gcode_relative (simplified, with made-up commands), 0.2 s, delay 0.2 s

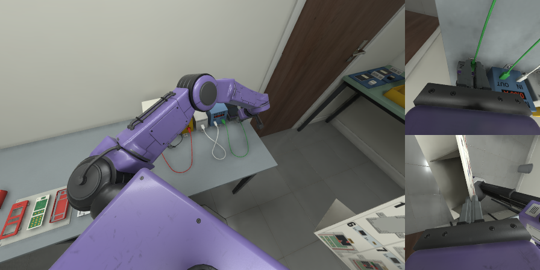R 376 -595 283, -47 17 -87, -81 30 50, 2. L 658 124 54, 24 28 -93, -77 64 0, 12. Base. Head 32 56. Camera 110 37 652, 47 30 -83, 53 -85 0

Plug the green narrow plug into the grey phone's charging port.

T1 G91 G1 X0.0 Y0.0 Z0.0 A0.0 B0.0 C0.0 S0.0
T2 G91 G1 X4.6 Y5.4 Z0.7 A0.0 B0.0 C0.0 S0.0
